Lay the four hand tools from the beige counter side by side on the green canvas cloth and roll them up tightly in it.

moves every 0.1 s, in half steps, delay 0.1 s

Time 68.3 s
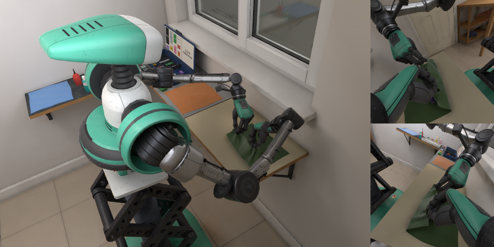C540 R548715463477597488455500589000t515546621i523556625m506552623r490543556l478542551e521681386 L533718492477597488455500589000t516456622i523444625m506445624r490457556l478458551e455670538

R479458491505500488500 L479466489507500486500
R484458494504500491500 L484466494504500491500
R490458494504500493500 L491466496502500493500
R497472497 L498478499
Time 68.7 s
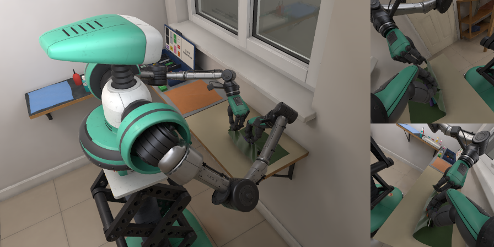C540 R545706462485599492455500589000t515546621i523556625m506552623r490543556l478542551e520682381 L530711490485598492455501589000t516456622i523444625m506445624r490457556l478458551e450669542

L500492500
hold
hold
R498500501
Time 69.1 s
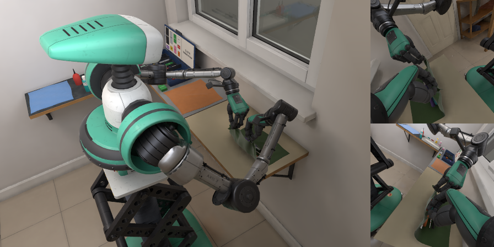C540 R545705462485599493455500589000t515546621i523556625m506552623r490543556l478542551e520681381 L530710490485599492455501589000t516456622i523444625m506445624r490457556l478458551e450669542

hold
hold
hold
hold
